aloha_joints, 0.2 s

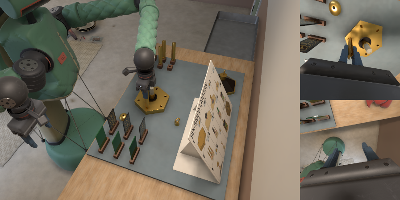R joints 71 126 -43 133 -60 104 -149, 272 -608 274, 0 0 -100, -28 -96 0, 72. L joints 104 0 -90 92 104 -88 -107, 616 -304 137, -1 -1 -100, 34 94 -1, 13. Torso joints 490. Base. Camera 673 -1023 918, -4 66 -75, 100 2 -3
[1.812, -0.002, -1.576, 1.612, 1.812, -1.543, -1.873, 0.12, 1.244, 2.205, -0.747, 2.315, -1.045, 1.820, -2.602, 0.66, 0.490, 0.000, 0.000, 0.000]

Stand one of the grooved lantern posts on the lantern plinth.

[1.812, -0.003, -1.577, 1.611, 1.811, -1.545, -1.873, 0.28, 1.244, 2.205, -0.747, 2.315, -1.045, 1.821, -2.602, 0.66, 0.490, 0.000, 0.000, 0.000]
